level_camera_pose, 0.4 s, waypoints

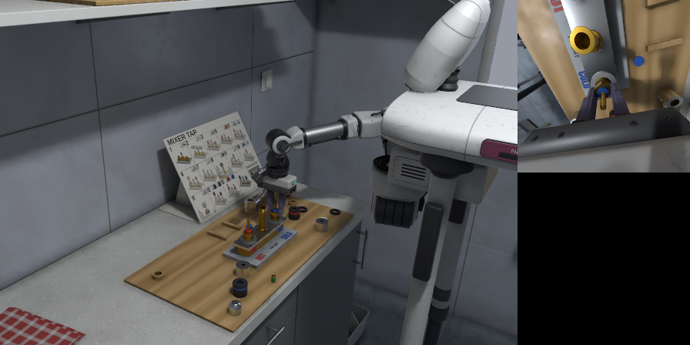R 71 704 1381, 0 100 1, -84 0 54, 25. Base. Camera 801, 1 39 92, 100 -3 0
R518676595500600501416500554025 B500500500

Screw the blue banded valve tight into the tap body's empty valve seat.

R517677595500600500493500600000
